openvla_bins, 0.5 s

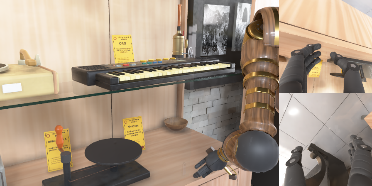R 944 411 1347, 0 97 23, -98 -5 19, 126, tips 0 -75 145, 23 74 147, 0 74 147, -23 74 147. L 250 334 1085, -50 63 60, -64 20 -74, 24, tips 0 22 145, 23 -21 146, 0 -20 147, -23 -20 147. Camera 1182, 0 -97 -23

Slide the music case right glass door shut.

128 128 128 128 128 128 255 128 128 128 128 128 128 128 128 128 128 128 128 124 129 121 126 129 133 49 128 128 128 128 128 128 128 128 128 128 128 128
